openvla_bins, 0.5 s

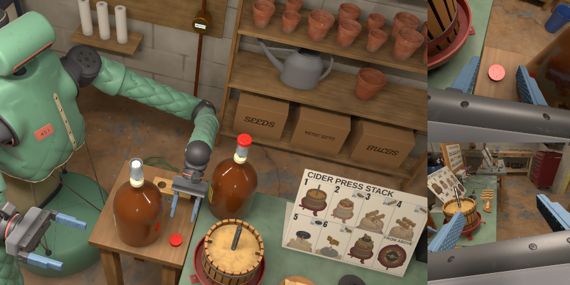R -327 232 936, 96 29 -1, -17 55 -82, 110. L -100 238 1336, -24 97 -3, -97 -24 6, 57. Camera 1294, 11 -65 -76

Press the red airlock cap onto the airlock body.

128 128 128 128 128 128 255 116 161 154 125 132 133 132
